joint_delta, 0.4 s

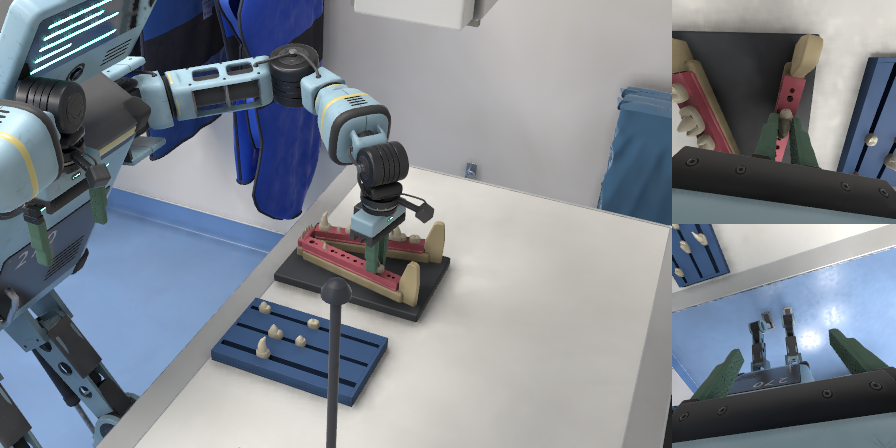R joints 149 36 -74 131 -48 98 -79, 271 -125 296, 0 0 -100, 0 -100 0, 110. L joints 129 45 -107 85 -81 81 -152, 577 300 78, 0 0 -100, -17 -98 0, 16. Torso joints 392. Base. Camera 1052 -907 1015, -35 76 -55, 90 44 3

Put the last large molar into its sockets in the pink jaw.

L498500500500499498501514 B500500500
